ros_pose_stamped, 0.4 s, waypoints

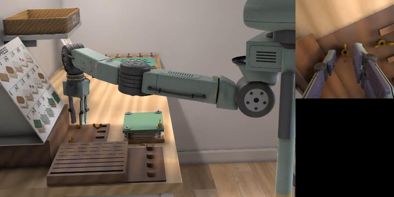R 898 -56 37, 0 0 -100, -100 -6 0, 31. Base. Camera -134 1379 587, 44 -86 -27, -89 -45 -3
pose: {position: {x: 0.8985, y: -0.0559, z: 0.0369}, orientation: {x: -0.727, y: 0.687, z: 0.001, w: 0.000}}
gripper: {position: 0.0310}
base: {forward: 0.0000, left: 0.0000, turn_left: 0.000}

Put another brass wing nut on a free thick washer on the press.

pose: {position: {x: 0.8986, y: -0.0561, z: 0.0207}, orientation: {x: -0.730, y: 0.683, z: 0.000, w: 0.001}}
base: {forward: 0.0000, left: 0.0001, turn_left: 0.000}
